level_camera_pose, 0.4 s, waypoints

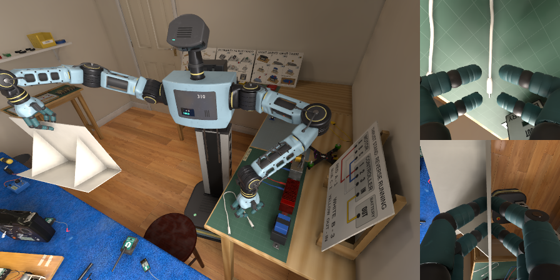R -705 409 675, 5 99 17, 28 -17 94, 0, tips 19 -6 130, 19 6 130, -19 6 130, -19 -6 130. L 97 763 460, 0 100 0, 93 0 37, 16, tips 19 16 109, 19 -16 109, -19 -16 109, -19 16 109. Base. Camera 800, -5 62 78, 100 8 0
R324602419505599517528483594000t500500500i500500500m500500500r500500500 L524691365500600500593500537016t500500500i500500500m500500500r500500500 B500500500

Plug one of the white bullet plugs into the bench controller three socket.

Rt500526484i500460461m500459458r500540464 L525703365500600499593500536016t500499499m500501500
